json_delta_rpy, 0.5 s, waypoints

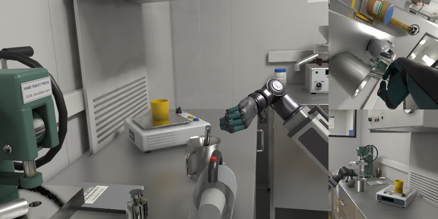R 411 -337 1015, 80 -54 -26, 52 84 -13, 0, tips 17 39 103, 19 57 104, 6 36 87, -8 31 78, -19 32 70. Camera 1062 494 1315, -48 -85 -22, -86 50 -6

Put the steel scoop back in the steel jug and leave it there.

{"arm": {"position": {"x": 24.4, "y": 30.0, "z": -6.6}, "rotation": {"roll": -15.4, "pitch": 2.1, "yaw": 10.6}, "thumb": {"thumb_x": -0.1, "thumb_y": -0.1, "thumb_z": 0.0}, "index": {"index_x": -0.8, "index_y": -0.1, "index_z": -0.2}, "middle": {"middle_x": -0.1, "middle_y": 0.3, "middle_z": -0.3}, "ring": {"ring_x": -0.5, "ring_y": 0.1, "ring_z": -0.2}, "little": {"little_x": 0.6, "little_y": 0.4, "little_z": 0.3}}}
